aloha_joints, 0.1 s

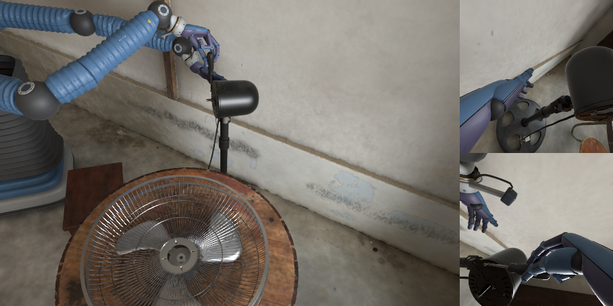R joints 116 44 -82 77 50 -66 5, 1033 -422 964, 33 -52 -79, 92 37 14, 17, tips 15 26 145, 23 55 142, 7 60 142, -9 36 58. L joints 106 -14 -92 24 109 -41 71, 1045 -357 764, -10 -87 -49, -88 -15 45, 5, tips 62 -120 84, 26 -137 132, -5 -143 138, -21 -132 135. Torso joints 125. Camera 766 -1476 1616, 23 65 -73, 96 -29 5
[1.846, -0.242, -1.610, 0.420, 1.896, -0.721, 1.242, 0.04, 0.062, -0.120, 0.084, 0.026, -0.137, 0.132, -0.005, -0.143, 0.138, -0.021, -0.132, 0.135, 2.026, 0.770, -1.430, 1.349, 0.877, -1.152, 0.095, 0.15, 0.015, 0.026, 0.145, 0.023, 0.055, 0.142, 0.007, 0.060, 0.142, -0.009, 0.036, 0.058, 0.125]

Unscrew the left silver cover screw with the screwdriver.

[1.846, -0.245, -1.609, 0.415, 1.897, -0.722, 1.238, 0.04, 0.062, -0.121, 0.084, 0.026, -0.137, 0.132, -0.005, -0.143, 0.138, -0.021, -0.133, 0.135, 2.029, 0.744, -1.429, 1.294, 0.919, -1.167, 0.048, 0.02, 0.019, 0.053, 0.143, 0.021, 0.048, 0.140, 0.006, 0.044, 0.134, -0.009, 0.036, 0.058, 0.125]
